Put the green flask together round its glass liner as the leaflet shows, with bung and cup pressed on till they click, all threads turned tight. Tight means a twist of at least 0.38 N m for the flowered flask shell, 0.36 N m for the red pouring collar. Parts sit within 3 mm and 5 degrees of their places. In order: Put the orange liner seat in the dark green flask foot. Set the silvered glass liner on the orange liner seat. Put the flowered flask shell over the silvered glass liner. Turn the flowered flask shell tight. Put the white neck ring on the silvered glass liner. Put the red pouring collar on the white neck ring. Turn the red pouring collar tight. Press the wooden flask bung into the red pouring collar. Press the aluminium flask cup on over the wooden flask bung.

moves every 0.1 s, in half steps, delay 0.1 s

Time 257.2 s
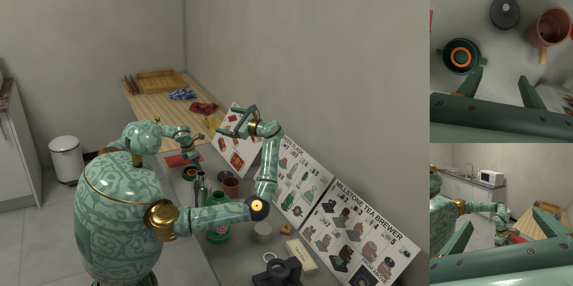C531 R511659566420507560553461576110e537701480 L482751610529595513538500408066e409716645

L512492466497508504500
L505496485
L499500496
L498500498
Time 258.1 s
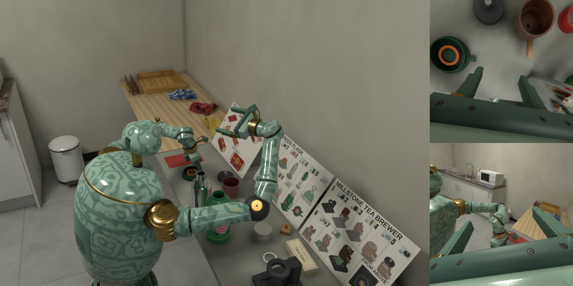C531 R511658566420507560553461576110e537701480 L483750606528595510535500406066e413714644

R495452495e485466514 L496452497e488446490
R496446497e484456513 L498448498e488442488
R496456499e484458509 L498456498e490450488
R498458500e485458508 L500458500e490454488
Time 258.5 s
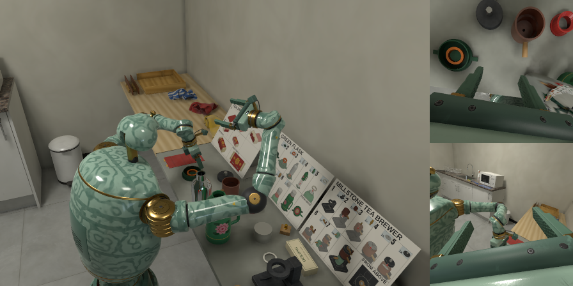C531 R510648565420507560553460575110e534693483 L483739605529595511535500406066e411702642

R500458500e485456506 L500458500e490452488
R500460500e485458504 L498460500e490454490
R500464500e485460506 L498462500e491458490
R500460502e485456506 L500458500e492454488
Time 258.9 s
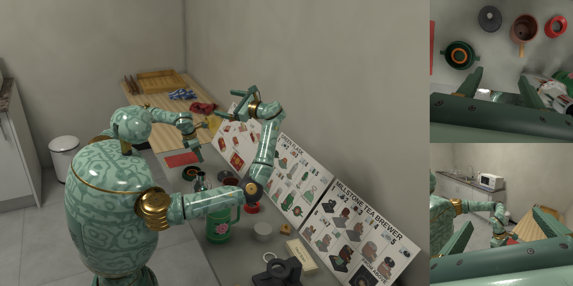C531 R510638565420507559553460575110e530682485 L483730605529595510535500406066e408689639

R500460500e485456506 L500460500e492454488
R500462500e485456506 L498462500e492454488
R502466502e485458504 L500468500e491456490
R504478503e489470502 L500478500e493466491
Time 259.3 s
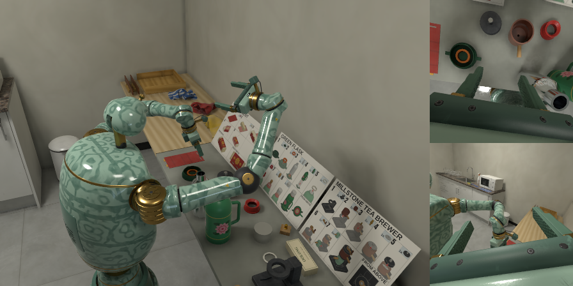C531 R510629565420507559552460575110e527672486 L483721605529595511535500406066e406679636

R504492503498500502500e495490503 L502492500e497484495
R502500502
hold
L498494500500500500500
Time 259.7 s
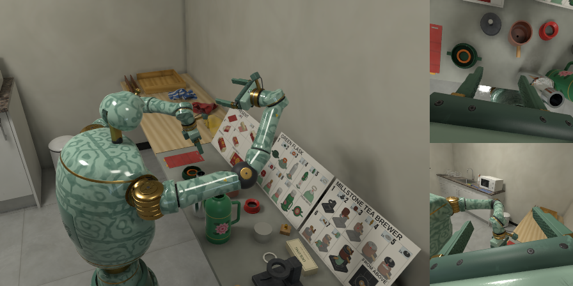C531 R511628566420507559553462576110e526671486 L483720605529595510535500406066e406677636

hold
L498496498
L501490496500502500500
L502480486500506500500
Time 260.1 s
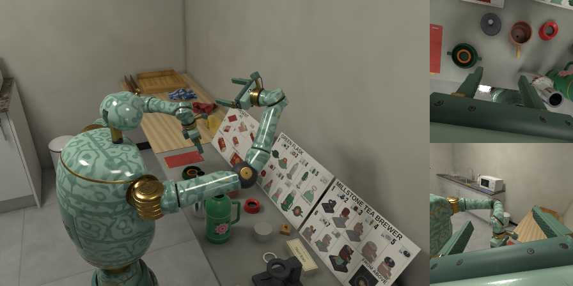C531 R511628566420507559553462576110e526671486 L483719605529595510535500406066e406677636

L503474460500512498500
L505476434500516498503
L508488416500518498500
L509500408500518498500
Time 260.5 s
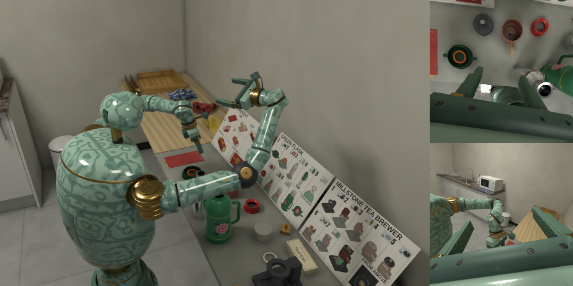C531 R511628566420507559553462576110e526671486 L484715597530595508527500404069e410674634

L510508406500520498500
L510516406500520498500
L506526416498520498500
L505532434498516498500
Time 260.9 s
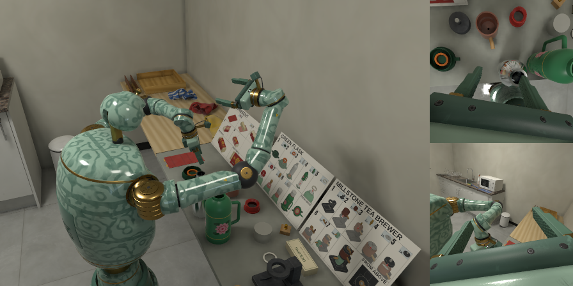C531 R511628566420507559553462576110e526671486 L487717577532595504512500401069e421674627

L502532462498510498500
L498526488
L498514500
hold
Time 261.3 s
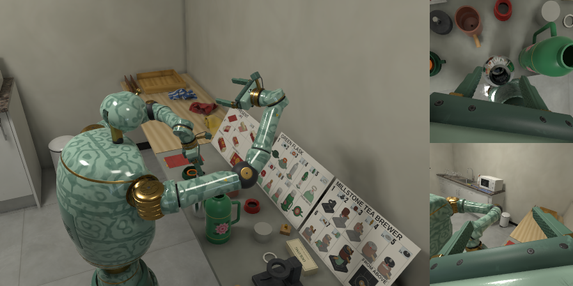C531 R511628566420507559553462576110e526671486 L488723567533594501504499400069e426679624

R498498498
hold
L500500500
L500508500
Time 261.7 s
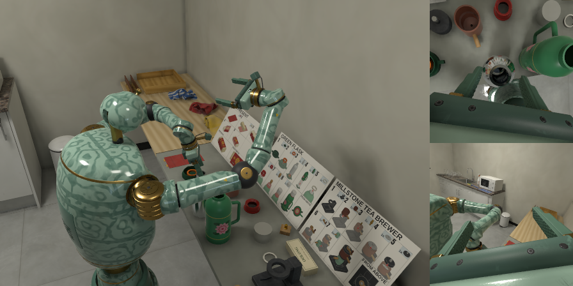C531 R511628566420507559553462576110e526671486 L488724568534594501504499400069e426679624

L500518498
L500528498
L500532500502500498500
L498528500
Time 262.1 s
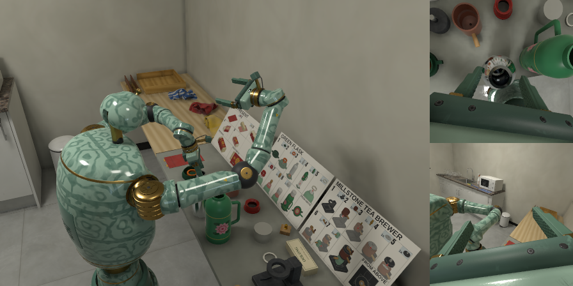C531 R511628566420507559553462576110e526671486 L488729567534594501504499400069e426683624

L498522500
hold
L500502500
hold
